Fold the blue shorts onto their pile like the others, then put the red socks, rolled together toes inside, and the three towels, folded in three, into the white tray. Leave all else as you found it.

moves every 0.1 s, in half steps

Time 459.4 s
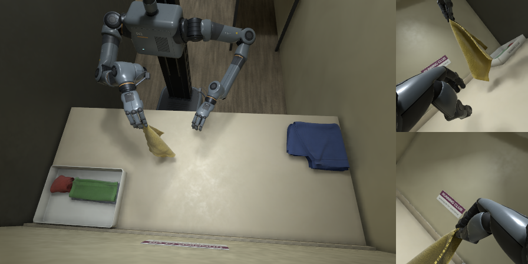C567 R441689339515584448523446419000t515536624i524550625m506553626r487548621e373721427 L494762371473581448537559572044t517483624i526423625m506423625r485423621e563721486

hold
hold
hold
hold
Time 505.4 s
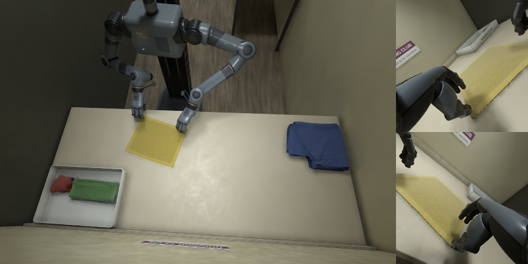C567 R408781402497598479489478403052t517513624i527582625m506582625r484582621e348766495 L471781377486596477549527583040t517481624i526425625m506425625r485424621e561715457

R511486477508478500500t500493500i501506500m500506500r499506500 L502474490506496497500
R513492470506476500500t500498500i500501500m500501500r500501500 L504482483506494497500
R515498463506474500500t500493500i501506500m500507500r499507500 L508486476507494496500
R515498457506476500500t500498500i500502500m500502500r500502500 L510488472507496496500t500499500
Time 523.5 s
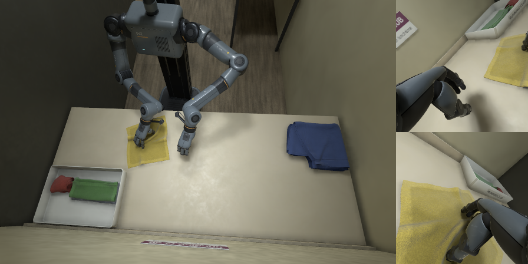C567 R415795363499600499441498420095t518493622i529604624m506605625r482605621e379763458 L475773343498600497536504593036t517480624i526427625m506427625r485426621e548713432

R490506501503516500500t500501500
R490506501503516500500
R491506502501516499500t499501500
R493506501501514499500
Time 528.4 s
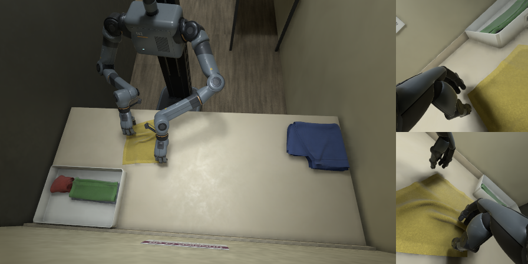C567 R394784378499600503500503400040t517518624i526575625m506574625r485576621e346760474 L441782335500600499512501599036t517480624i526427625m506427625r485426621e517729414

R475522520500468500500t500501499i500496499m500498499r501493500 L472530493500492500500
R479526516500474500500t501509498i499490498m500494499r501493500 L478528493500494500500
R485524511500480500500t500502500i500496500m500496500r500498500 L483524496500496500500
R493518507500488500500t500503500i500498500r500497500 L492516500
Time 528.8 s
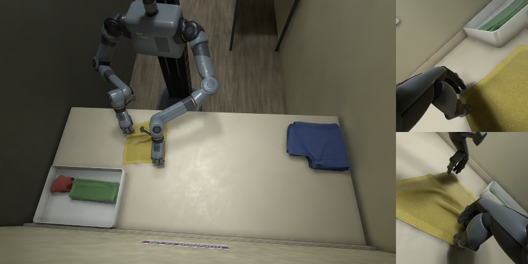C567 R390789381499600503518503402028t517524623i525568624m506569624r485569621e340758480 L436787333501600499508501600036t517480624i526427625m506427625r485426621e511731413

Rt499501501i500500501r500498500
Rt500508498i500495499m500497499r501493500
Rt500499500i500500501m500499500r500497500
Rt500499500i500501500r500501500
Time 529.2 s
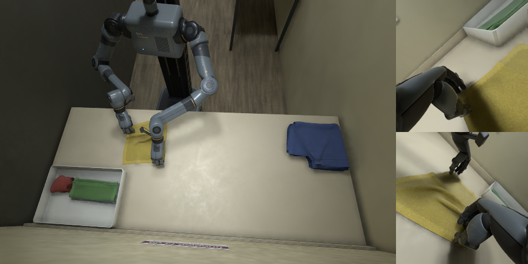C567 R390790382499600503522503402020t517529623i525565624m506566624r486565621e339758481 L435789333500600499507501600036t517480624i526427625m506427625r485426621e510732413

Rm500501500
R500504500m500501500 L500504500
R500512500 L500512500
R500518500 L500520500
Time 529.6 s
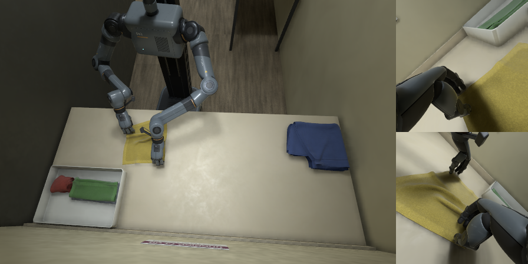C567 R389791382499600503521503402024t517526623i525567625m506567624r486567621e339758481 L435790333500600499507501600036t517480624i526427625m506427625r485426621e510732413

R500518500 L500522500
R501516501 L500514500
R501510501
R500506500
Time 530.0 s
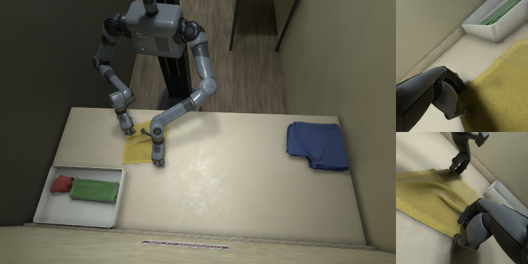C567 R390794382499600503522503402024t517526623i525567624m506567624r486567621e340759482 L435793333500600499507501600036t517480624i526427625m506427625r485426621e509734414

R500506500 L500502500
L500504500
R499506501
L500504500
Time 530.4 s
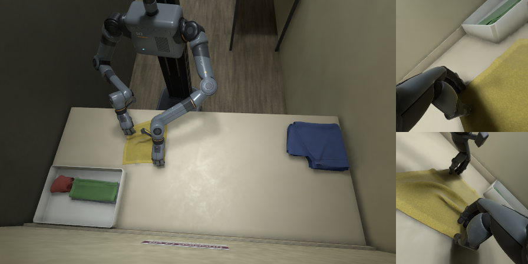C567 R390795382499600502522503402024t517526623i525567624m506567624r486567621e340759482 L435793333500600499507501600036t517479624i526427625m506427625r485426621e509734414

Rt500501501m500501501 Lm500499500
L500506500
Ri500501501
Lt500501500
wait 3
R500506506501502499500t499499500i500501500
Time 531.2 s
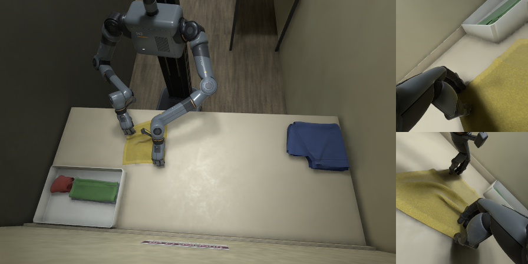C567 R390794382499600502521502402024t517527624i525567625m506567625r486567621e340759482 L435794333500600499507501600036t517479624i526427625m506427625r485426621e509734414

R499506511501506499500 L500506500
R496506517503508500500t500499499 L500506500i500499500m500499500
R496506520503508500500
R496506520501508499500
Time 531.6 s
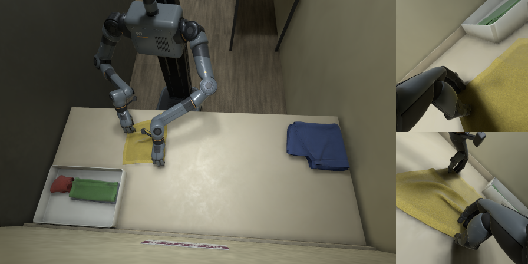C567 R389794385500600502516502401025t517526623i525568625m506567625r486567621e340760485 L435794333500600499507501600036t517479624i526427625m506427624r485426621e509734414

R496506520501508499500i500499499
R496506522501508501500
R496506522501508501500
R497506521501508499500i500501500r500499500
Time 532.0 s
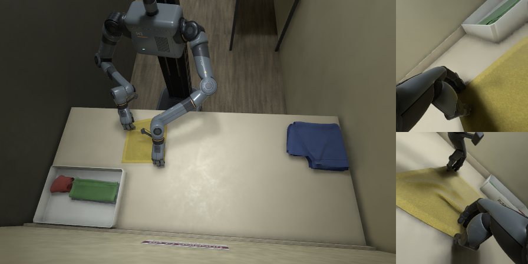C567 R389795390500600502510502401025t517526623i525567624m506567625r486567621e340761489 L435794333500600499507501600036t517479624i526427625m506427624r485426621e509734414

R496506520501508499500t500504500i500499500m500498500r500495500
R496506520503508500500t501508498i500496499m500497499
R497506521503508500500t501511498i500494499m500496499
R497506521503506500500t501506498r500498500 Lt500501500
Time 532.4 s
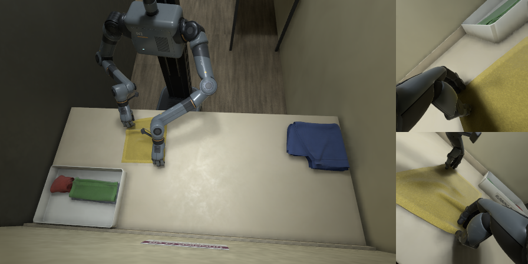C567 R389795394501600502505502400013t518535622i525563623m506564624r486562621e341762493 L435794333500600499507501600036t517480623i526427625m506427624r485426621e509734414

R499506520503506500500t500501500i500499500m500499500 L500508500
R499506520500508500500t500497501r500498500
R497506521500508500500t499496502i500501501 L500506500
R497506521503508500500t499496501i500501501
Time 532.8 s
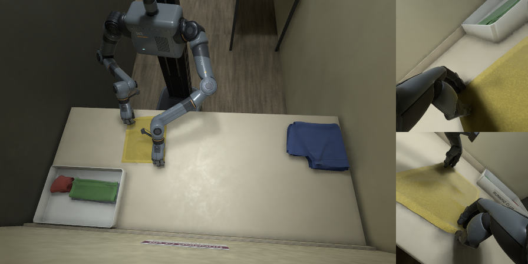C567 R388795398501600502499502400015t517532623i525564624m506563623r486560621e341762498 L435794333500600499507501600037t517480623i526427625m506427624r485426621e509734414

R498506518503508500500m500500501r500499500
R499506514r500499500
R498506510503502500500
R497508506503502500500t500499501 Li500500501m500500501
